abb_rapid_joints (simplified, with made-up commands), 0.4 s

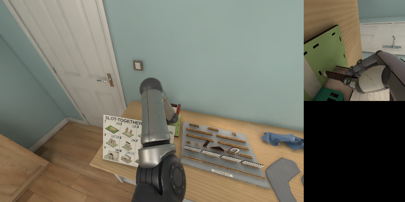R joints -43 123 110 106 -54 63 -18, 158 -606 86, 1 -57 -82, 100 -4 4, 0, tips 13 33 104, 19 44 105, 5 45 105, -8 36 47. Torso joints 830. Base. Head -75 40. Camera 72 -85 712, 20 -74 -64, -96 -27 0
MoveAbsJ [-43.5,123.0,109.8,106.3,-53.9,63.5,-17.9], v10, fine, tool0;
g_MoveTo 0.0;
Set_thumb [12.6,33.2,104.4];
Set_index [18.9,44.5,105.3];
Set_middle [5.2,45.3,104.6];
Set_ring [-8.5,36.3,47.0];
Set_torso [829.6];
Set_base [0.0,0.0,0.0];
Set_head [-74.5,40.0];

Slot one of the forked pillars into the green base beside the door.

MoveAbsJ [-43.6,122.8,110.1,106.4,-54.0,62.7,-18.2], v10, fine, tool0;
Set_thumb [14.8,47.5,99.1];
Set_index [17.3,35.6,101.4];
Set_middle [4.6,39.4,101.8];
Set_ring [-8.5,36.4,47.1];
Set_base [0.2,0.0,0.0];
Set_head [-74.4,40.0];
